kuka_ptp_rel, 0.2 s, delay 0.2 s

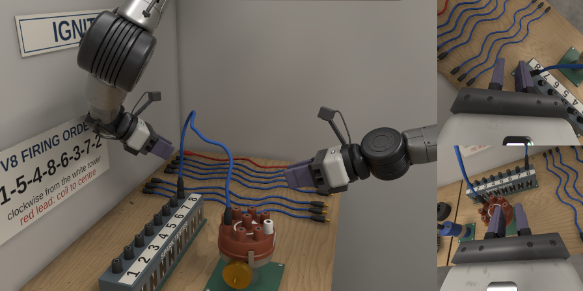R joints -35 37 -72 110 33 -1 126, -107 15 217, 8 92 -39, 99 -12 -7, 22. L joints -55 7 32 106 92 -72 64, 50 344 186, 45 -66 -60, -84 -54 -4, 22. Torso joints 641. Base. Camera -856 -17 560, 91 22 -35, 24 -97 0

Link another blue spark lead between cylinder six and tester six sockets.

R: PTP_REL {A1 3.89, A2 -0.86, A3 5.19, A4 3.35, A5 -1.20, A6 -15.15, A7 4.78}
R: GRIP(29.5)
L: PTP_REL {A1 4.52, A2 4.71, A3 -3.71, A4 1.79, A5 -10.96, A6 -1.06, A7 7.35}
L: GRIP(28.5)
SET_torso({t1 1.5})
